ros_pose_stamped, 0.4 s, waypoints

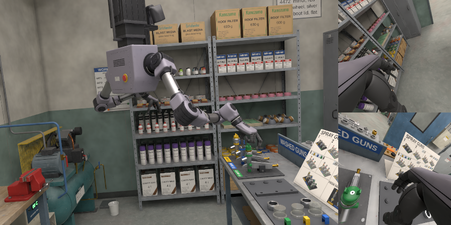R 336 -541 184, 0 0 -100, 38 -93 0, 56, tips 15 11 124, 24 82 126, 5 82 125, -11 40 66, -27 38 60. L 401 362 323, 0 0 -100, -100 0 0, 96, tips 15 12 123, 26 -105 124, 5 -106 125, -16 -106 122, -40 -102 103. Base. Camera -892 -1358 583, 64 76 -13, 76 -65 -8
right_pose: {position: {x: 0.3361, y: -0.5410, z: 0.1841}, orientation: {x: -0.981, y: -0.192, z: -0.002, w: 0.001}}
right_gripper: {position: 0.0561}
right_thumb: {thumb_x: 0.0148, thumb_y: 0.0110, thumb_z: 0.1244}
right_index: {index_x: 0.0237, index_y: 0.0820, index_z: 0.1256}
right_middle: {middle_x: 0.0050, middle_y: 0.0822, middle_z: 0.1253}
right_ring: {ring_x: -0.0113, ring_y: 0.0402, ring_z: 0.0661}
right_little: {little_x: -0.0270, little_y: 0.0375, little_z: 0.0596}
left_pose: {position: {x: 0.4008, y: 0.3618, z: 0.3229}, orientation: {x: 0.707, y: -0.707, z: 0.001, w: 0.001}}
left_gripper: {position: 0.0960}
left_thumb: {thumb_x: 0.0150, thumb_y: 0.0120, thumb_z: 0.1231}
left_index: {index_x: 0.0259, index_y: -0.1054, index_z: 0.1244}
left_middle: {middle_x: 0.0050, middle_y: -0.1062, middle_z: 0.1253}
left_ring: {ring_x: -0.0161, ring_y: -0.1063, ring_z: 0.1217}
left_little: {little_x: -0.0397, little_y: -0.1020, little_z: 0.1032}
base: {forward: 0.0000, left: 0.0000, turn_left: 0.000}

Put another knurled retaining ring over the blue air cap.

right_pose: {position: {x: 0.2398, y: -0.6454, z: 0.1401}, orientation: {x: -0.989, y: -0.149, z: -0.003, w: 0.001}}
right_gripper: {position: 0.0567}
right_thumb: {thumb_x: 0.0146, thumb_y: 0.0108, thumb_z: 0.1244}
right_index: {index_x: 0.0239, index_y: 0.0821, index_z: 0.1256}
right_middle: {middle_x: 0.0050, middle_y: 0.0823, middle_z: 0.1253}
right_ring: {ring_x: -0.0115, ring_y: 0.0402, ring_z: 0.0654}
right_little: {little_x: -0.0271, little_y: 0.0375, little_z: 0.0597}
left_pose: {position: {x: 0.4007, y: 0.3619, z: 0.3230}, orientation: {x: 0.707, y: -0.707, z: 0.000, w: 0.000}}
base: {forward: -0.0001, left: -0.0001, turn_left: 0.000}
